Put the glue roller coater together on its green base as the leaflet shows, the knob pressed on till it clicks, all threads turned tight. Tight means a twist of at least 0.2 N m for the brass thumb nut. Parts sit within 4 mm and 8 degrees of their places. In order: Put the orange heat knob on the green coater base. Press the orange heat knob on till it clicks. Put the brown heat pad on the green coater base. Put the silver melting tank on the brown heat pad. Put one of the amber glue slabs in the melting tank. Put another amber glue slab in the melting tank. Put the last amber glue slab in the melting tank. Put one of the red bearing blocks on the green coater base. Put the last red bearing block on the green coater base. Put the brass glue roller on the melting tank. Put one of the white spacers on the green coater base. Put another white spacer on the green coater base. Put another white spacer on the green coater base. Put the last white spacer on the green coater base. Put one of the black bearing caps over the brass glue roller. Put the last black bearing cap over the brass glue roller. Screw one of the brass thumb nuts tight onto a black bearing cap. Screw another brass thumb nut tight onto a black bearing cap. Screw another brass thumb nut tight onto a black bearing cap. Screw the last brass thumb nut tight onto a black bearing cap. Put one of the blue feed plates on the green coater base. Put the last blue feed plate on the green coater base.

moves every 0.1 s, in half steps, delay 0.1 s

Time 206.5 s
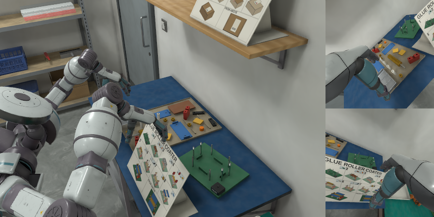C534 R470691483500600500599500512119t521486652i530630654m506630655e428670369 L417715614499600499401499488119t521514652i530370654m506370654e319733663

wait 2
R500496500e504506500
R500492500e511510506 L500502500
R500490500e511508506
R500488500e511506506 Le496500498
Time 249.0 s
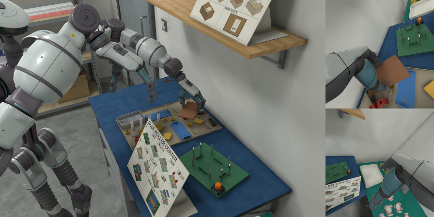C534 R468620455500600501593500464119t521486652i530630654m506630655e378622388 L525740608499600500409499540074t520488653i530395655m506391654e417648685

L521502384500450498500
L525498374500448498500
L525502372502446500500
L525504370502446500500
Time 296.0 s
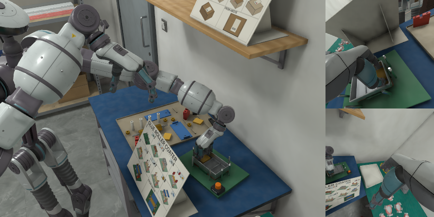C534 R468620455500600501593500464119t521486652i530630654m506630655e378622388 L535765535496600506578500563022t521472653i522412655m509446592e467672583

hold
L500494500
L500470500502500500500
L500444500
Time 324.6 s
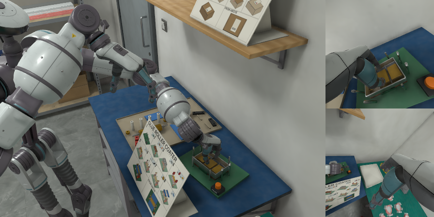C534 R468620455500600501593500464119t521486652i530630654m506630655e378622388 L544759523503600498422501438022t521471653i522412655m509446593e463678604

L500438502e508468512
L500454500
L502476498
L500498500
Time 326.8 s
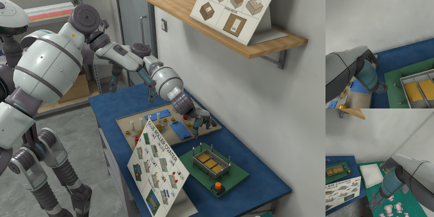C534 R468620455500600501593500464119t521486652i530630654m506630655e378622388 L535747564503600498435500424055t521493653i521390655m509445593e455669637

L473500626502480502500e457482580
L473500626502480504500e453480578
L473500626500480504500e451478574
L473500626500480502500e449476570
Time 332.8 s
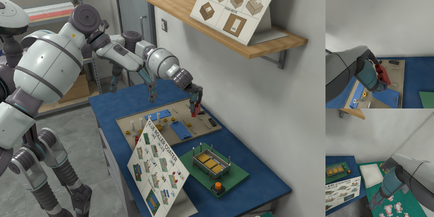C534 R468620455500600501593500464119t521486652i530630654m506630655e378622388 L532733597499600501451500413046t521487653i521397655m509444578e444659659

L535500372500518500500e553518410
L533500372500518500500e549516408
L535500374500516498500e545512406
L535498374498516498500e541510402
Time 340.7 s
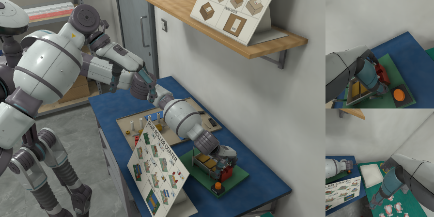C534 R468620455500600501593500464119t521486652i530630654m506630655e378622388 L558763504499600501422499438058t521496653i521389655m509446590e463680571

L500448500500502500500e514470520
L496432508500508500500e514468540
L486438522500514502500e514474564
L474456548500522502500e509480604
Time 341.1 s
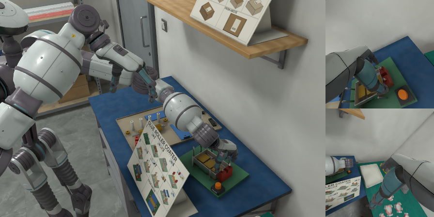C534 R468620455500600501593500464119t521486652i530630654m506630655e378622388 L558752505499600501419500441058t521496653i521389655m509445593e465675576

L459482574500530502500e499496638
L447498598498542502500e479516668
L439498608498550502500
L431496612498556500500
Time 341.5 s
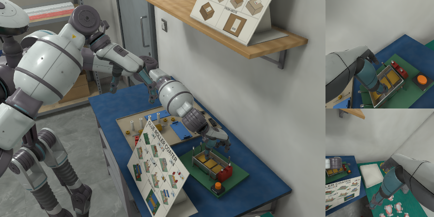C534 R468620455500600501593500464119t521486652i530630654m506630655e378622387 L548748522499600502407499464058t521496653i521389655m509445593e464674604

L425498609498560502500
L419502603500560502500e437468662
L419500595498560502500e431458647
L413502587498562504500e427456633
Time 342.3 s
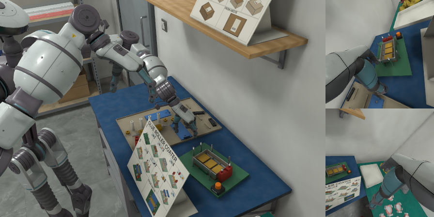C534 R468620455500600501593500464119t521486652i530630654m506630655e378622388 L512747560501600502414500551058t521496653i521389655m509445593e436660667

L384502539498562504500e436460564
L378502525498562502500
L376500515498560502500
L374502511498556504500
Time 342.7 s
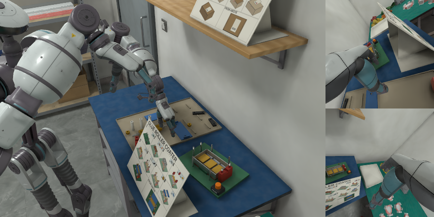C534 R468620455500600501593500464119t521486652i530630654m506630655e378622388 L486747568501600501445500583058t521496653i521389655m509445593e422652681

L378502507498552504500
L390506505500544502500
L404512503500536502500
L422516501500528504500
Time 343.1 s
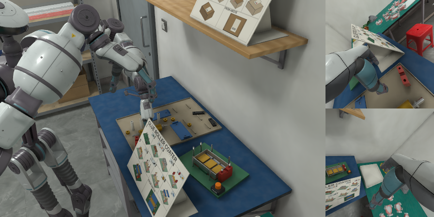C534 R468620455500600501593500464119t521486652i530630654m506630655e378622388 L461748569502600501478500597058t521496653i521389655m509445593e413648688

L440520502500520504500
L464522502
L480522500500504502500
L492514500
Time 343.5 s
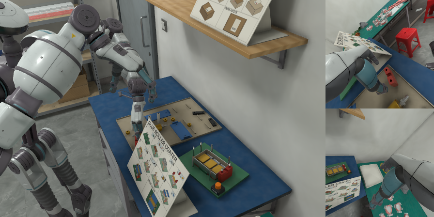C534 R468620455500600501593500464119t521486652i530630654m506630655e378622388 L450752569500600501489500599058t521496653i521389655m509445593e411648689

L498506500
hold
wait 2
L498506500t500502500i500498500
L494512498
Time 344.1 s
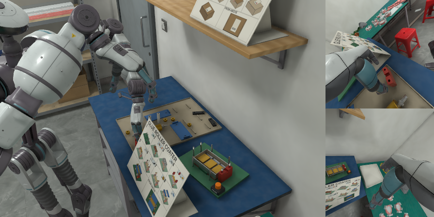C534 R468620455500600501593500464119t521486652i530630654m506630655e378622388 L449753569500600500490500600058t521496653i521389655m509445593e411648689

L492516498500498500500
L492520498
L490530498
L492540498498500500500
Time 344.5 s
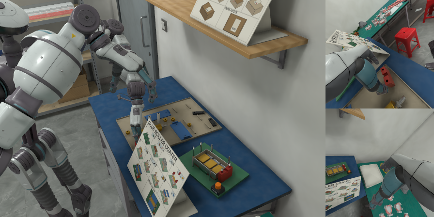C534 R468620455500600501593500464119t521486652i530630654m506630655e378622388 L448757569500600501489499599061t521497653i521387655m509445593e412650688

L496542500
L498536500e514510490
L500522500
hold
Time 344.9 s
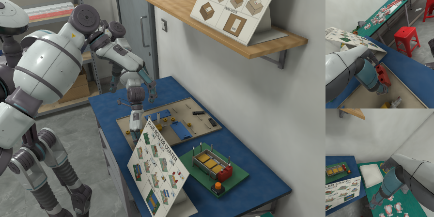C534 R468620455500600501593500464119t521486652i530630654m506630655e378622388 L446765569500600500489500599061t521497653i521387655m509445593e414653686

hold
hold
Lt500499500i500502500
Lt500496500i500505500
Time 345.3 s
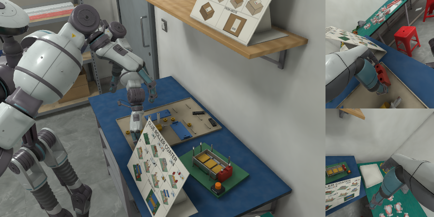C534 R468620455500600501593500464119t521486652i530630654m506630655e378622388 L447766569500600500489500599061t521497653i521387655m509445593e415653686

Lt500493500i500508500
Lt500490500i500510500
Lt500490500i500505500
Lt500502500i500501500
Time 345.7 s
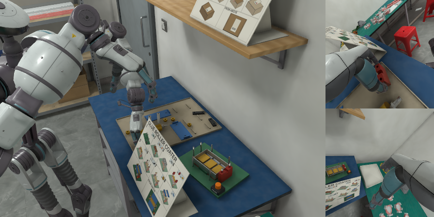C534 R468620455500600501593500464119t521486652i530630654m506630655e378622388 L447766569500600500489500599050t521491654i521395655m509445593e415653686

Lt500495500i501508500m500500499
Lt501485499i502518499m500501496
Lt501476498i502524498
Lm500500496
Lt502475497i503525497m500500496
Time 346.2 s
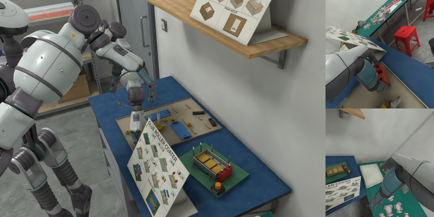C534 R468620455500600501593500464119t521486652i530630654m506630655e378622387 L447766569500600500489500599046t521489653i521398655m509446589e415653686

Lm500500496
Lt501475497m500500496
L500496500
L500474500m500500496
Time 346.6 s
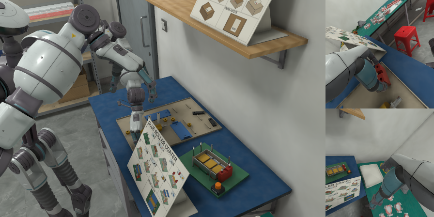C534 R468620455500600501593500464119t521486652i530630654m506630655e378622388 L447766569500600500489500599046t522488653i522398655m509446584e415653686

L500448500
L500426500
L500412500m500499498
L502406500
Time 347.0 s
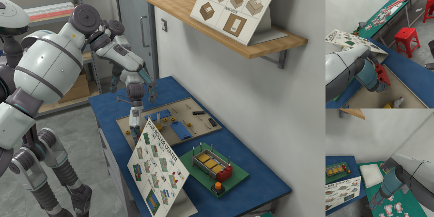C534 R468620455500600501593500464119t521486652i530630654m506630655e378622388 L447757569500600500489500599046t521488653i522398655m509446581e411649689

L510408504500498502500
L530422512500486502500
L548440518500474500500
L548464518500474500500
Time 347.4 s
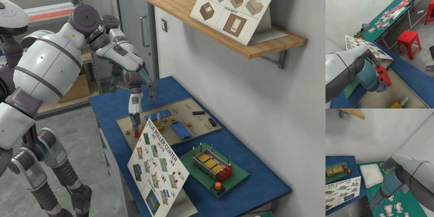C534 R468620455500600501593500464119t521486652i530630654m506630655e378622388 L450737570500600500485500599046t521488653i522398655m509445579e405643693

L540484516500478500500
L534494512500480500500
L530496510502482500500
L528498510502482500500
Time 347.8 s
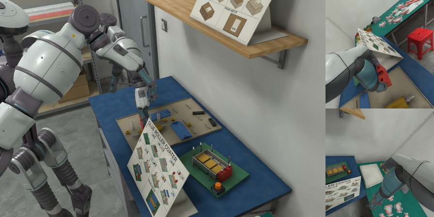C534 R468620455500600501593500464119t521486652i530630654m506630655e378622388 L459732574500600499467500595046t521488653i522398655m509445579e403641694

L528500510500482500500
L528500510500482498500
L530498510500482498500
L534498510500480500500
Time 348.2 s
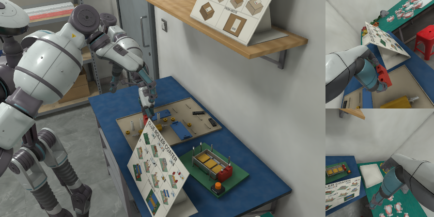C534 R468620455500600501593500464119t521486652i530630654m506630655e378622387 L465733576499600500455500589046t521488653i522398655m509445579e403641694

L540498510500474500500
L556498512500462498500
L574498515500450498500
L584500511500442500500
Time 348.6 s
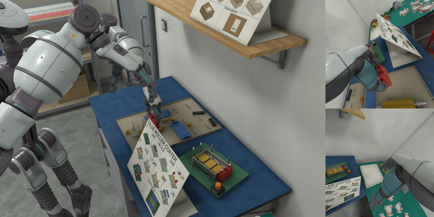C534 R468620455500600501593500464119t521486652i530630654m506630655e378622388 L475732579500600500437500578046t521488653i522398655m509445579e404642693

L586500503502440500500
L586498491502440498500t503475498m500499499e560522462
L584498481502440498500e570524453
L580498469502440498500e580530441
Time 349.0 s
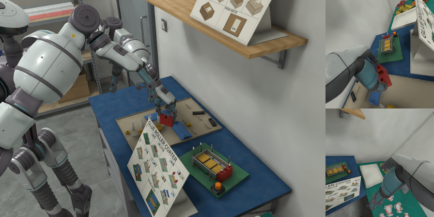C534 R468620455500600501593500464119t521486652i530630654m506630655e378622388 L493733580499600500410499543047t521488653i522398655m509445579e414646688

L572502457502438498500e589538429
L568498442502438498500e595540415
L563498430502440498500e597540401
L557500422504440498500e597542385
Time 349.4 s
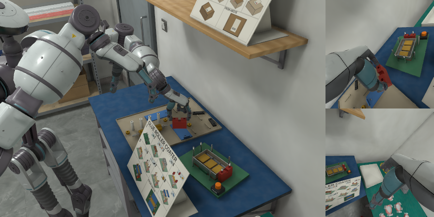C534 R468620455500600501593500464119t521486652i530630654m506630655e378622388 L509732571499600499400499498047t522488654i522398655m509444578e432653673

L553500416504440498500e593540375
L551498416502446500500e581534373
L545502422502452500500e567530378
L536508438502462500500e549524396
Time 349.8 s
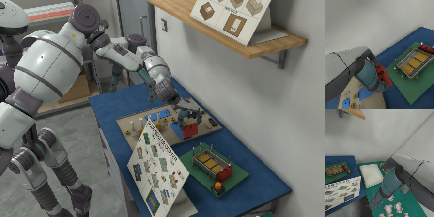C534 R468620455500600501593500464119t521486652i530630654m506630655e378622388 L521733554500600499410499456047t523488654i522398655m509444578e451661648

L526518454502474500500e533522420
L514524474502486500500e518518452
L504524488t500475497
L500514498
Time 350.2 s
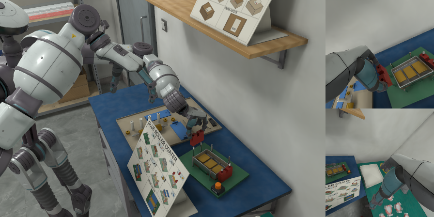C534 R468620455500600501593500464119t521486652i530630654m506630655e378622388 L528736544499600500421500438047t523488654i522398655m509444578e459666631

L500502500500500498500
L500498500
hold
hold
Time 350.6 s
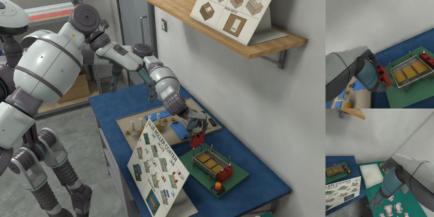C534 R468620455500600501593500464119t521486652i530630654m506630655e378622388 L528738544500600501422500438047t522488653i522398655m509444578e459667630

hold
hold
L502502502502500500500
L502508500506502502500
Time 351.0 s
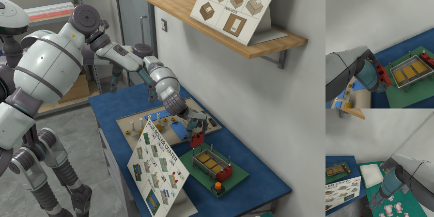C534 R468620455500600501593500464119t521486652i530630654m506630655e378622388 L528738544500600501422500438047t522488653i522398655m509444578e459667630

L502510500506502502500
L502510500
L500510500
L500498500
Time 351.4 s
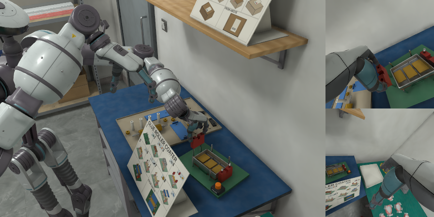C534 R468620455500600501593500464119t521486652i530630654m506630655e378622388 L529740544499600504421502439047t522488653i522398655m509444578e459668629

L498498502
hold
hold
hold
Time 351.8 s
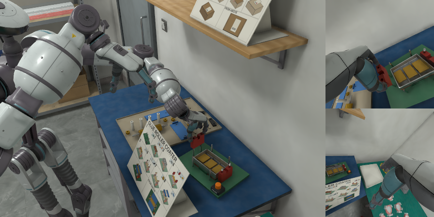C534 R468620455500600501593500464119t521486652i530630654m506630655e378622388 L528740544499600504421502439047t522488653i522398655m509444578e459668629

hold
hold
hold
L502500502
L500500502
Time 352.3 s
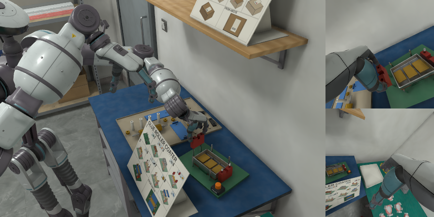C534 R468620455500600501593500464119t521486652i530630654m506630655e378622388 L529740544499600504421502439047t522488653i522398655m509444578e459668629

L498500500
L496500498
L498502498
L500502498
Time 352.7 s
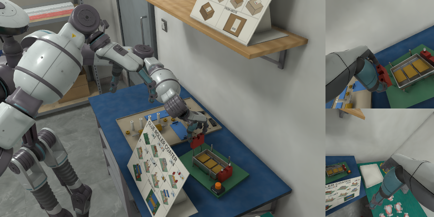C534 R468620455500600501593500464119t521486652i530630654m506630655e378622388 L528741544499600504421502439047t522488653i522398655m509444578e459668629

L502502498
L502502500
L500502502
hold
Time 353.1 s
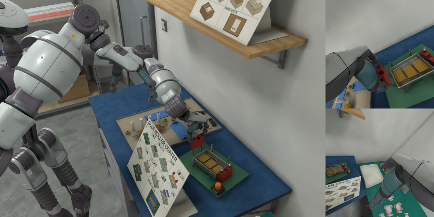C534 R468620455500600501593500464119t521486652i530630654m506630655e378622388 L529741544499600504421502439047t522488653i522398655m509444578e459668628

hold
hold
L500500500
L500504500t502475497
L500508500
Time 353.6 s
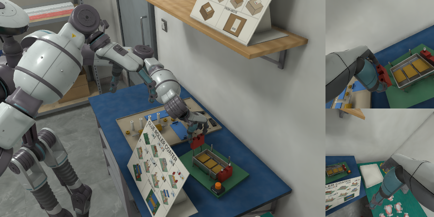C534 R468620455500600501593500464119t521486652i530630654m506630655e378622388 L529742544499600504421502439047t522488653i522398655m509444578e459669629

L500510500
L500510500
L498508500
L500498500
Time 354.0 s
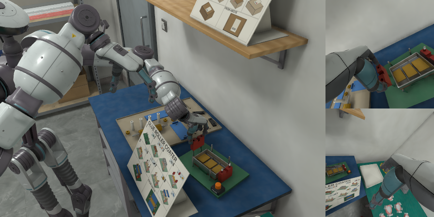C534 R468620455500600501593500464119t521486652i530630654m506630655e378622388 L529744544499600504421502439047t522488653i522398655m509444578e459670628

L500498500
hold
hold
hold
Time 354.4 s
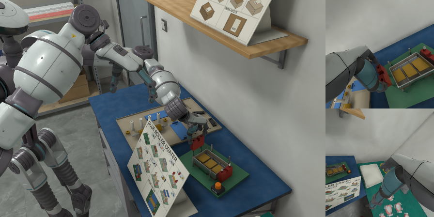C534 R468620455500600501593500464119t521486652i530630654m506630655e378622388 L528744544499600504421502439047t522488653i522398655m509444578e459670628

hold
hold
L502500502
hold
L500500502
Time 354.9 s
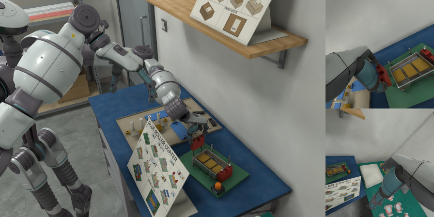C534 R468620455500600501593500464119t521486652i530630654m506630655e378622388 L529744544499600504421502439047t522488653i522398655m509444578e459670628

L496500502
L496500500
L498502496
L502500496
